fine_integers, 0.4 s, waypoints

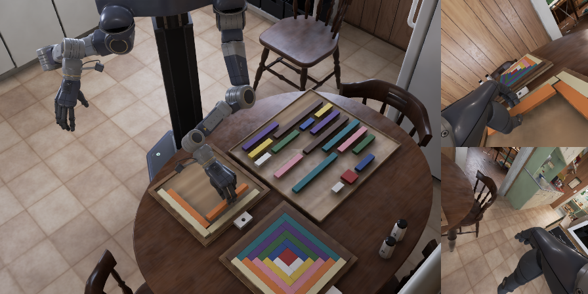R 332 -401 264, 0 0 -100, 88 -48 0, 96, tips 15 -12 123, 21 106 124, 4 106 125, -13 107 122, -28 104 102. L 654 54 48, 30 18 -93, -80 -48 -35, 18, tips 15 -30 124, 24 -64 125, 7 -63 125, -10 -42 56, -22 -42 51. Base. Camera 1575 -97 1434, -64 10 -76, 21 98 -5
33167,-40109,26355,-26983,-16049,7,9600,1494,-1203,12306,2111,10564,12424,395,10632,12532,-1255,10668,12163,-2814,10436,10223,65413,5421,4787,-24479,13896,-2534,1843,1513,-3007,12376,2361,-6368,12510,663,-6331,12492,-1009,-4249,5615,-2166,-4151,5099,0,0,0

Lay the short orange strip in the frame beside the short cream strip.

33189,-40115,26346,-26982,-16050,9,9600,1492,-1200,12307,2113,10562,12425,393,10631,12533,-1256,10666,12164,-2815,10434,10224,65963,5428,3338,-24479,14012,-2481,492,1504,-3200,12326,2361,-6319,12460,655,-6286,12449,-1021,-4272,5585,-2109,-4102,5164,0,-13,-3
